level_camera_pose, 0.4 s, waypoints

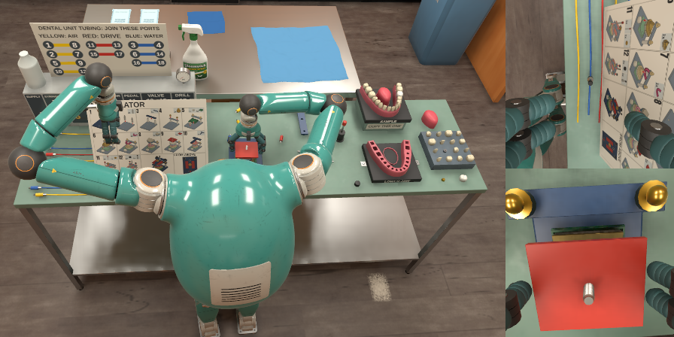R 53 1284 1033, 0 100 0, 100 0 4, 90, tips 0 -55 145, 12 52 147, -12 52 147. L -375 1078 917, 0 100 0, -4 0 100, 53, tips 0 36 145, 12 -34 147, -12 -35 147. Base. Camera 1387, 5 81 59, 100 -6 0
R513821508500600500600500504090t500500500i500500500m500500500 L406769479500600500496500600053t500500500i500500500m500500500 B500500500

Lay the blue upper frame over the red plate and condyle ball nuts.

R513808508500600499600500504095t500498500i500503500m500503500
